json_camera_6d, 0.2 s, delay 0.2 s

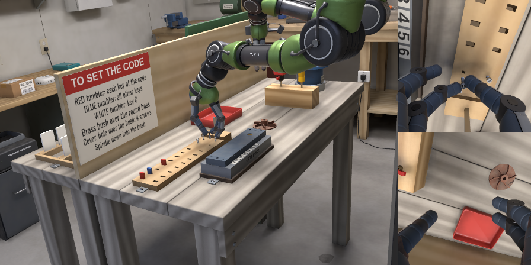R 216 -241 1469, 10 93 34, -18 36 -92, 72, tips 0 -45 145, 12 44 147, -12 44 147. L 25 -6 1251, 10 94 34, -89 -7 45, 15, tips 0 8 146, 12 -38 147, -12 -11 146. Base. Camera 490, -10 -93 -34
{"right": {"position": [0.216, -0.241, 1.469], "rotation": [0.979, -0.030, -0.201, -0.177, 0.355, -0.918], "gripper": 0.072, "thumb": [0.000, -0.045, 0.145], "index": [0.012, 0.044, 0.147], "middle": [-0.012, 0.044, 0.147]}, "left": {"position": [0.025, -0.006, 1.251], "rotation": [-0.449, 0.347, -0.824, -0.888, -0.075, 0.453], "gripper": 0.015, "thumb": [0.000, 0.008, 0.146], "index": [0.012, -0.038, 0.147], "middle": [-0.012, -0.011, 0.146]}, "base": [0.000, 0.000, 0.000]}

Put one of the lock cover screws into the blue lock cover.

{"right": {"position": [0.216, -0.241, 1.469], "rotation": [0.979, -0.030, -0.201, -0.177, 0.356, -0.918], "gripper": 0.072, "thumb": [0.000, -0.046, 0.145], "index": [0.012, 0.044, 0.147], "middle": [-0.012, 0.045, 0.146]}, "left": {"position": [0.020, -0.035, 1.209], "rotation": [-0.406, 0.347, -0.846, -0.910, -0.067, 0.409], "gripper": 0.001, "thumb": [0.000, 0.006, 0.145], "index": [0.012, -0.038, 0.147], "middle": [-0.012, -0.008, 0.144]}, "base": [0.000, 0.000, 0.000]}
